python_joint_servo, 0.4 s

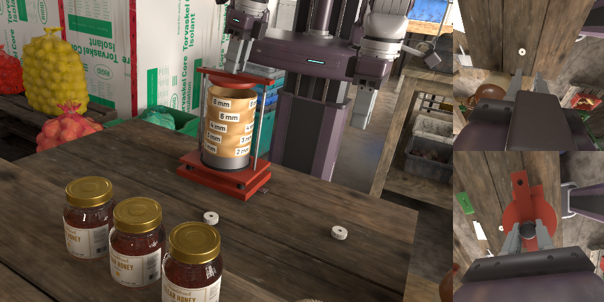R joints -30 5 31 109 -13 40 -49, 338 -65 1060, 1 -16 -99, -100 0 -1, 31. L joints 10 0 49 98 0 33 -99, 375 245 1019, 0 0 -100, -100 -1 0, 28. Torso joints 792. Base. Camera 1095 343 1241, -80 -43 -42, -51 86 9
right.servo_j([-0.528, 0.081, 0.543, 1.906, -0.229, 0.700, -0.858])
right.gripper.move(0.031)
left.servo_j([0.175, -0.001, 0.862, 1.706, -0.002, 0.577, -1.734])
left.gripper.move(0.028)
torso.move(0.792)
base.move(0.000, 0.000, 0.000)

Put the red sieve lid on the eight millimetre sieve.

right.servo_j([-0.552, 0.108, 0.556, 1.890, -0.273, 0.702, -0.796])
right.gripper.move(0.000)
